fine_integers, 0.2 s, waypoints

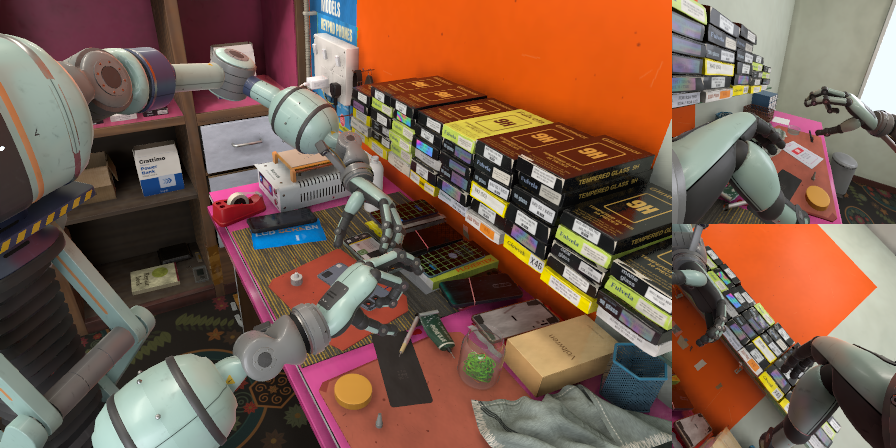R 592 170 208, 68 55 -49, 14 55 82, 78, tips 15 0 124, 24 94 125, 6 94 125, -10 40 66. L 485 325 178, -2 -77 -64, -95 22 -23, 82, tips 15 2 124, 21 -96 125, 4 -95 125, -12 -96 122. Camera 687 -360 671, -29 79 -53, 94 34 0
59162,17031,20839,6189,22093,10994,7837,1517,18,12413,2375,9351,12549,593,9358,12529,-998,4030,6614,48528,32489,17799,14244,-19983,9203,8236,1517,183,12397,2100,-9568,12519,409,-9537,12525,-1243,-9622,12152

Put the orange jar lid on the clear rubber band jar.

58488,18404,17346,7463,24443,9667,7869,1509,-27,12485,2370,9348,12552,594,9374,12530,-978,4031,6675,51728,32117,16728,15760,-17134,10414,8235,1530,214,12394,2095,-9571,12516,408,-9502,12525,-1247,-9604,12154
